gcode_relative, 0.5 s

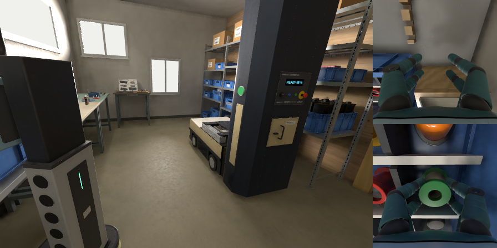R 403 123 858, 0 0 -100, 92 39 -1, 34, tips 19 -24 130, 19 25 130, -19 25 131, -19 -25 130. L 476 384 950, 0 0 -100, 92 39 0, 47, tips 19 32 131, 19 -32 131, -19 -31 131, -19 32 130. Base. Camera -649 528 1220, 7 -95 -30, -100 -8 3

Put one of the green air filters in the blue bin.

T1 G91 G1 X0.0 Y0.1 Z1.2 A0.0 B0.0 C0.0 S31.1
T1 M100 (thumb) 1.3 -18.0 5.3
T1 M100 (index) -2.0 31.5 13.0
T1 M100 (middle) -2.0 32.5 13.0
T1 M100 (ring) -2.0 -31.7 13.0
